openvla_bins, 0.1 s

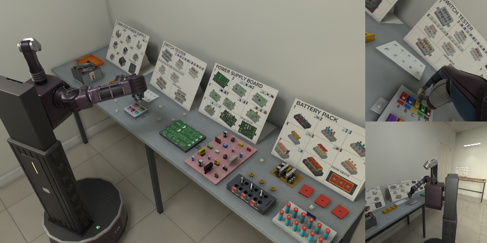R -264 -132 1990, 8 76 64, 79 -44 43, 5, tips 13 26 104, 13 52 105, 5 36 60, -8 34 54, -18 33 48. Base. Camera 1210, -6 -77 -64

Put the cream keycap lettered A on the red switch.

125 130 131 128 126 127 6 128 128 128 128 128 128 128 128 128 128 128 128 128 128 128 128 128 128
